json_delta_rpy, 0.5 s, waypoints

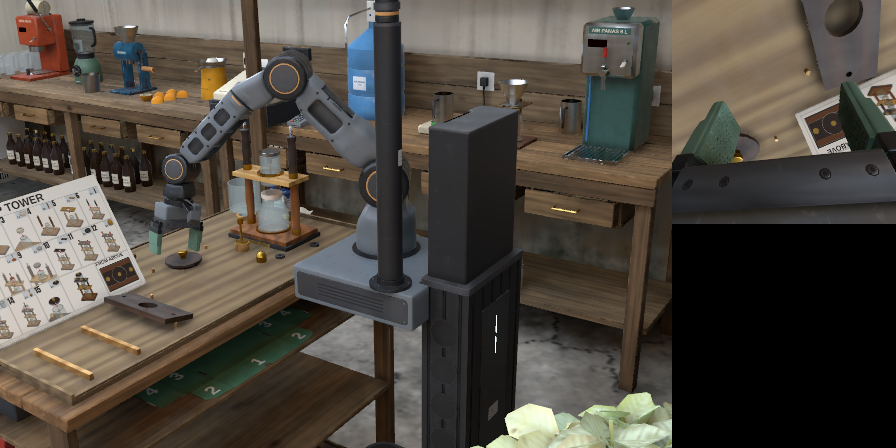R 481 268 139, 4 21 -98, 20 96 21, 94. Base. Camera -904 1451 833, 57 -75 -34, -80 -60 -4

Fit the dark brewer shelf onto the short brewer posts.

{"arm": {"position": {"x": -13.1, "y": 98.7, "z": -61.2}, "rotation": {"roll": 1.8, "pitch": -1.2, "yaw": 10.9}}}
